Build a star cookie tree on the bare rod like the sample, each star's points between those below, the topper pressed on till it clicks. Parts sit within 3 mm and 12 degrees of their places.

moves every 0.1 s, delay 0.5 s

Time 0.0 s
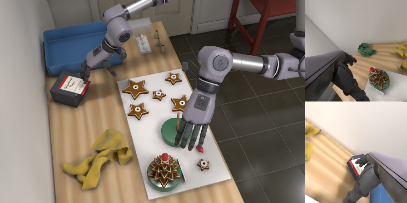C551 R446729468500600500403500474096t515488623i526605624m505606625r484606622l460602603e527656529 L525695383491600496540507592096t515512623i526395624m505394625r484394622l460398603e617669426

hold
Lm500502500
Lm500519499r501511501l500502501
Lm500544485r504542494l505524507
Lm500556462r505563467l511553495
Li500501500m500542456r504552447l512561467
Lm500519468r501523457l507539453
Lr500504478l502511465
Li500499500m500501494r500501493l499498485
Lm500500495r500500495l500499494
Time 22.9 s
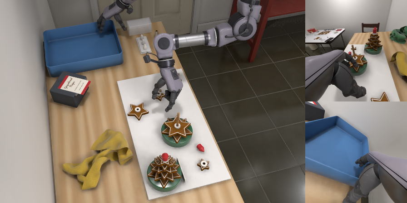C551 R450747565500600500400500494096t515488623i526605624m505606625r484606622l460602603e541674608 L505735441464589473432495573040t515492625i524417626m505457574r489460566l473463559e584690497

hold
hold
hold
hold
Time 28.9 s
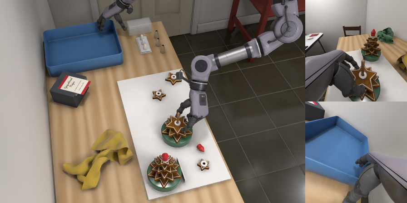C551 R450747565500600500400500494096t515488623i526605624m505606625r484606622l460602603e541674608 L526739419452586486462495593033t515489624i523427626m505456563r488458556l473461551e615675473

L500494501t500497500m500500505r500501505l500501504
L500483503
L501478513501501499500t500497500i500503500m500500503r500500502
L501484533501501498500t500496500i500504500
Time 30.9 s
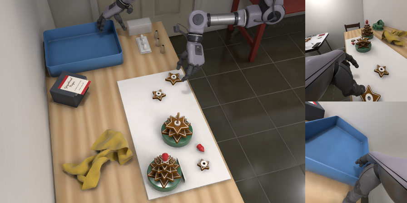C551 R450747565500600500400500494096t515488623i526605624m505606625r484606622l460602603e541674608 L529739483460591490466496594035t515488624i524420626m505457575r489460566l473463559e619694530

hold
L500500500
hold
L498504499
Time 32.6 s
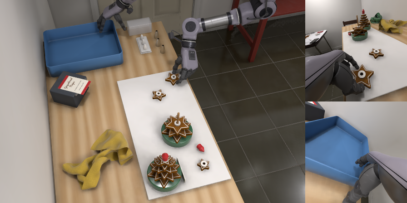C551 R450747565500600500400500494096t515488623i526605624m505606625r484606622l460602603e541674608 L525754491461592491467495594028t515483624i523425626m505457575r489460566l473463559e614695537

L500486497500499500500i499516496m500500497r500500497
L500476489500496500500t502488498i499513497m500500497r500500497l500500498
L499471477500493500500t502491499i499509498m500500497l500500498
L498468467500490500500t503490499i499510498m500500497r500500497l500500498
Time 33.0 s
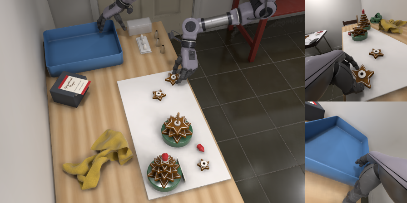C551 R450747565500600500400500494096t515488623i526605624m505606625r484606622l460602603e541674608 L525754491461592491467495594025t515482625i523427626m505457574r489460566l473463559e614695537

L499467463500488500500t503488498i499512497m500500497r500499497l500500498
L499467463500488499500t503485498i499514497m500500497l500499498
L499467462500489499500t502484497i499515496m500500497r500499498l500499498
L498468461500488500500t502482496i498517495m500500497r500499498l500499498
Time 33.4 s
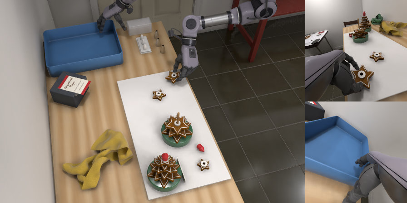C551 R450747565500600500400500494096t515488623i526605624m505606625r484606622l460602603e541674608 L525749489461592490465495593022t514480624i523429625m505456571r489460562l473463556e614695536

L499469459499488500500
L499473458499488499500m500499498r500499499l500499499
L499478456500487499500r500499499
L498482453500487500500
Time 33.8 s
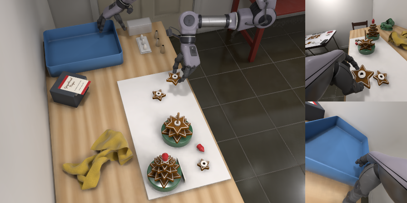C551 R450747565500600500400500494096t515488623i526605624m505606625r484606622l460602603e541674608 L525735474463592484450495586023t515480624i523429625m505456567r488459559l473462554e609696521

L499487452500487499500
L500492451500487499500
L499496453500488500500
L499500459500490500500
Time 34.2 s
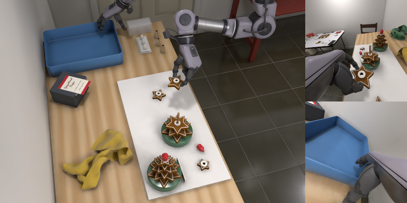C551 R450747565500600500400500494096t515488623i526605624m505606625r484606622l460602603e541674608 L525722456467592478436495577022t514480624i523429625m505456564r488458557l473461552e603692500

L499502468500493500500t504483496l500499499
L499502481500496500500
L500502493499498500500
hold
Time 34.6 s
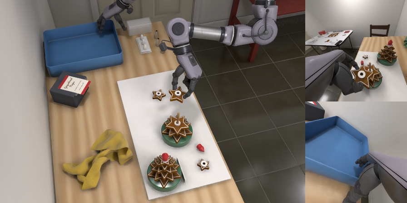C551 R449747565500600500400500494096t515488623i526605624m505606625r484606622l460602603e541674608 L524716433473592471421495561022t514479624i523429625m505455563r488457556l472461551e596680477

hold
hold
L500504501499499501500
L500507502498498502500
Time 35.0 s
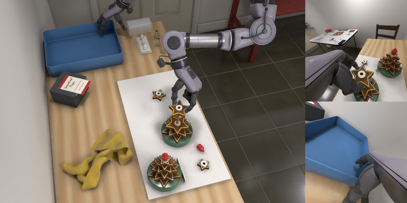C551 R450747565500600500400500494096t515488623i526605624m505606625r484606622l460602603e541674608 L524717421475592469415495553022t514480624i523429625m505455563r488457556l472460551e592677473

L500509502
L500510501
L500512500
L500516500
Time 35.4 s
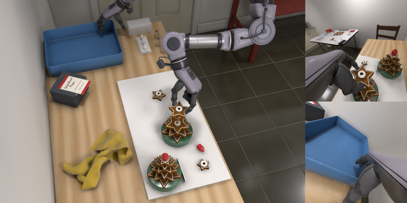C551 R450747565500600500400500494096t515488623i526605624m505606625r484606622l460602603e541674608 L524717421476592468415495553022t515480624i523429625m505455563r488457556l472460551e592678473

L500523500
L500526501t503487498i499513497
L500523501t501496499i500504499
L500518500t500501500i500499500
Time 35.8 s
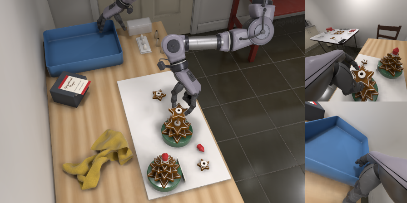C551 R450747565500600500400500494096t515488623i526605624m505606625r484606622l460602603e541674608 L524720421475591466414495551022t515480624i523429625m505455563r488457556l472460551e592679476

L500511500
L500505500
Lt500501500i500499500
Lt500503500i500497500
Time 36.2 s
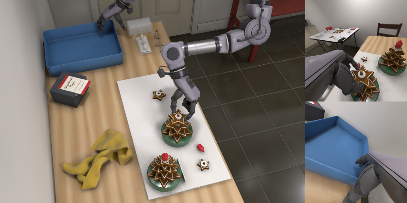C551 R450747565500600500400500494096t515488623i526605624m505606625r484606622l460602603e541674608 L524730421475591467414495551022t515480624i523429625m505455563r488457556l472460551e590682480

Lt500506500i501493500m500501503r500501503l500501502
Lt500506500i500493500m500500506r500502506l501502505
Lt500504500m500500506r500503507l501502506
Lt500501500m500500506r500501506l500502505
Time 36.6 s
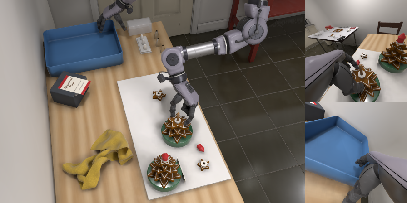C551 R450747565500600500400500494096t515488623i526605624m505606625r484606622l460602603e541674608 L524735421475591466414495551025t515482624i523427625m505455563r488457556l472460551e589684482

L502496502m500501505r500500504l500501504
L505486507500501500500m500501504r500500503
L506482517500503500500t501496500i500503500m500500503l500500502
L500493533500506500500t501497500
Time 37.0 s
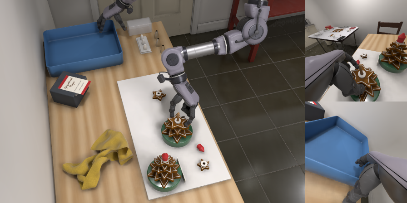C551 R450747565500600500400500494096t515488623i526605624m505606625r484606622l460602603e541674608 L524735421474591466414495551033t515487624i523421625m505456566r488459559l472461553e589684482

L493506547500507500500t501492500i500508500m500500499r500500499l500500499
L487514551500508500500t500499500i500501500m500500501r500499500l500500501
L484517548500508500500t500497500i500504500m500500499l500499500
L482518548501508500500t499502500i500498500m500500501r500500501l500500501
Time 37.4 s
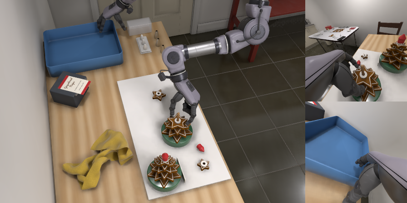C551 R450747565500600500400500494096t515488623i526605624m505606625r484606622l460602603e541674608 L525731423474591466415495552035t515488624i524419625m505457573r489460565l473463559e593683481

L482518547501508500500
L482518548500508500500
L484516544500507500500
L488511532500505500500
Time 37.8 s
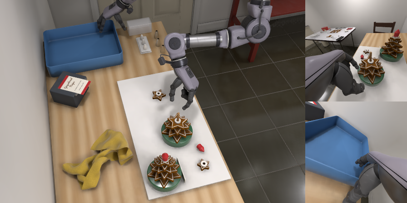C551 R450747565500600500400500494096t515488623i526605624m505606625r484606622l460602603e541674608 L522734443471591470421495561027t515483624i523424625m505457574r489460565l473463559e593692498

L493507520500503501500
L497504510500502501500
L500503502
hold
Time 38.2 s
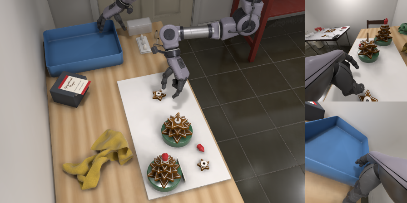C551 R450747565500600500400500494096t515488623i526605624m505606625r484606622l460602603e541674608 L515741461468591473428495569029t515484624i523423625m505457574r489460566l473463560e590695513

hold
hold
L496507497
L491514494
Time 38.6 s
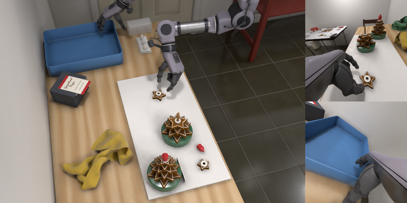C551 R450747565500600500400500494096t515488623i526605624m505606625r484606622l460602603e541674608 L511744471466591475432495573029t515484624i523423625m505457574r489460566l473463560e589696522

L491516494
L493516495t500498500i500501500
L497514497t500495500i499505500
L498511499t500495500
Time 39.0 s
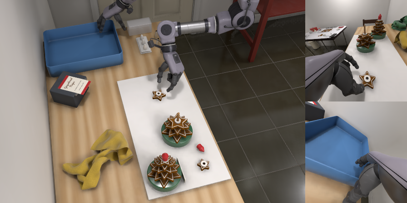C551 R450747565500600500400500494096t515488623i526605624m505606625r484606622l460602603e541674608 L511745471466591475432495573029t515484624i523423625m505457574r489460566l473463560e589696522

L500507500t500495500i499505500
Lt500496500i499505500
Lt500496500
Lt500496500i499505500
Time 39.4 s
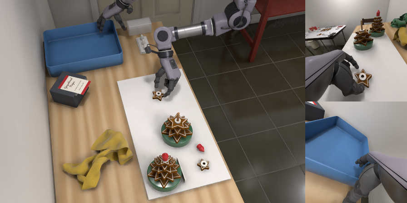C551 R450747565500600500400500495096t515488623i526605624m505606625r484606622l460602603e541674608 L508751469466591475432495573029t515484624i523423625m505457574r489460566l473463560e584696520

Lt500497499i500503499
L500501500t501491498i500509498m500500498r500500498l500500498
L500499500t501484496i499514495m500500497r500500497
L501488497i499514496m500500497l500500497
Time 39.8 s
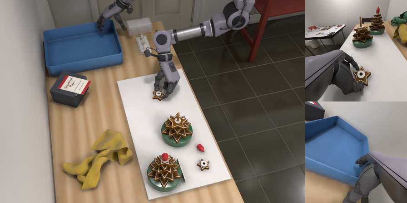C551 R450747565500600500400500494096t515488623i526605624m505606625r484606622l460602603e541674608 L507754468466591475432495573021t515479624i523430626m505457574r489460566l473463560e583695520

L502476493500502500500t501488498i499511497m500500497r500500497
L506467482500504500500t503494499i500505499m500500497r500500497l500500498
L510463472500506500500m500500497l500500498
L512459466500507500500m500500497r500500497l500500498
L511459466500508500500t501493499m500500497l500500498
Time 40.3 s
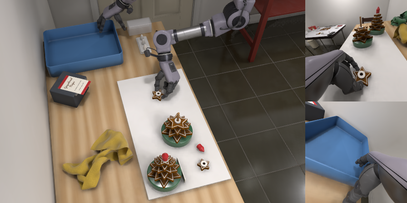C551 R449747565500600500400500494096t515488623i526605624m505606625r484606622l460602603e541674608 L508754468466591475432494573017t515477624i522432625m505457573r489460565l473463558e583695520

L512460463500508500500
L514463460500508500500m500500497r500499498l500499498
L515469457500509499500
L516475455500509499500
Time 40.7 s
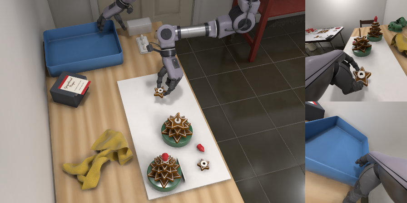C551 R450747565500600500400500494096t515488623i526605624m505606625r484606622l460602603e541674608 L511739460464591478437494577018t515477624i522432625m505457569r489460561l473463555e592695509

L517483452500508500500m500499499r500499499l500499499
L517490452500508500500i499507498
L513497462500507500500t501491498i499509498m500499499r500499499l500499499
L509500474501505500500t501489498i499511497r500499499l500499499
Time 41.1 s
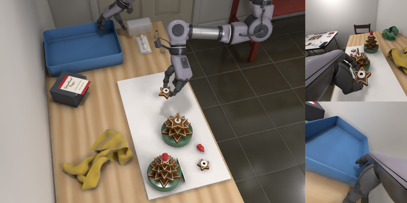C551 R450747565500600500400500494096t515488623i526605624m505606625r484606622l460602603e541674608 L516722443462591482447494585018t515477624i522432625m505456565r488459558l473462553e603685484

L505502486t502487497i499512497
Lt502486497i499514496
Lt502488498i499512497
Lt502493499i499507499m500500499
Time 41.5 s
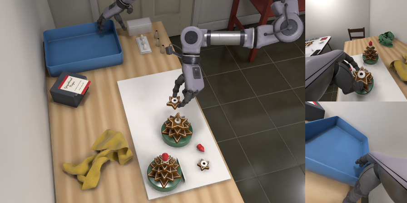C551 R450747565500600500400500494096t515488623i526605624m505606625r484606622l460602603e541674608 L523716424460591487458495591018t515477624i522432625m505456564r488458557l473461552e613659458

Lt502494499i499506499
Lm500499500
L500501500m500500501
L500504501499498502500
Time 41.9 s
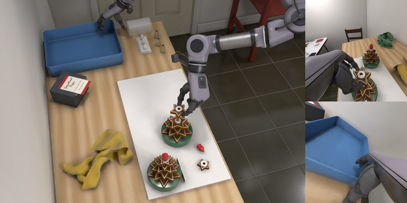C551 R450747565500600500400500495096t515488623i526605624m505606625r484606622l460602603e541674608 L525717419460591489461494592017t514476624i522433625m505455563r488457556l472460551e614653454

L501507502499496504500
L501509502
L500510501
L499516501
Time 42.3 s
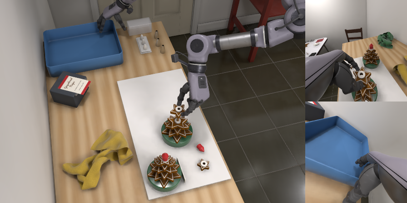C551 R450747565500600500400500494096t515488623i526605624m505606625r484606622l460602603e541674608 L525717419460591489461494592018t515477624i522432626m505455562r488457556l472460551e614653454

L500521500t501495499i499505498
L500522500t501498500i500502500
L500520500t500501500i500499500
L500514501
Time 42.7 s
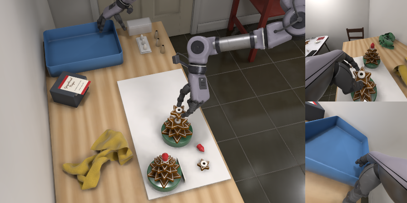C551 R450747565500600500400500494096t515488623i526605624m505606625r484606622l460602603e541674608 L525719419457589487458493590018t515477624i522432626m505455563r488457556l472460551e615658458

L500506500t500501500i500499500
Lt500501500i500499500
Lt500503500i500497500
Lt500507500i501493500m500501503r500501503l500501502
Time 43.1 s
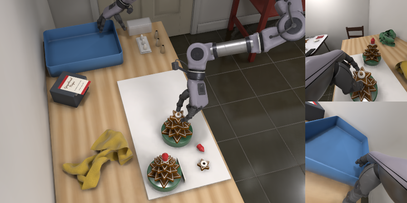C551 R450747565500600500400500494096t515488623i526605624m505606625r484606622l460602603e541674608 L525729419458590487458493590019t515477624i522431626m505455563r488457556l472460551e613669467

Lt500506500m500500506r500502506l500501504
Lt500503500m500500506r500503507l500501504
Lm500500506r500501505l500501505
L502497501500499500500m500501505r500500504l500501504
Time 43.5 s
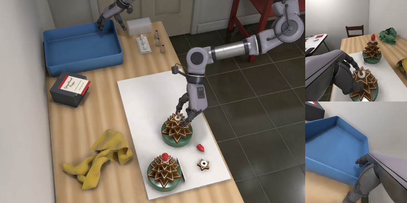C551 R450747565500600500400500494096t515488623i526605624m505606625r484606622l460602603e541674608 L525731419457589487458493590021t515479624i523430626m505455563r488457556l472460551e613671468

L508488503l500501504
L518485502500497500500t501496500i500503500m500500502r500500502
L531490495500494500500i500504500l500500501
L535501486500492500500t500499500i500501500m500500501
